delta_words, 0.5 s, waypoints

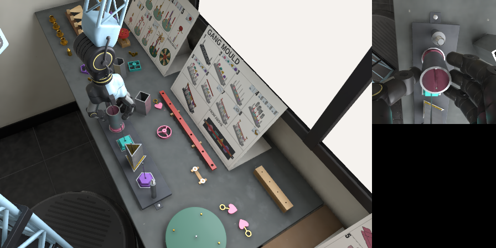R -203 801 600, 2 100 5, 86 -4 51, 42, tips 0 -32 176, 30 27 177, 0 33 178, -30 27 178. Camera 905, 5 82 57, 100 -6 0

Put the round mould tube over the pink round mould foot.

R down 11 close 14t500502499i500501500m500496499r500501500
